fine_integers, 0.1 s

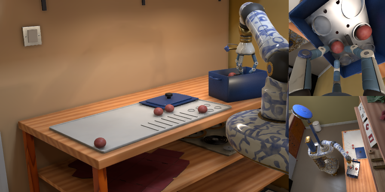R 505 -447 140, 6 -3 -100, 18 -98 4, 46, tips 0 -31 146, 27 16 146, -27 15 147. Base. Camera -550 1172 505, 72 -65 -25, -67 -74 -4
50548,-44671,14013,30897,2881,860,4575,0,-3107,14638,2653,1562,14624,-2661,1546,14673,0,0,0

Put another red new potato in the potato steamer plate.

51497,-43811,15785,30900,2891,854,5144,0,-3425,14717,2904,1649,14708,-2903,1712,14665,-2,-3,-1
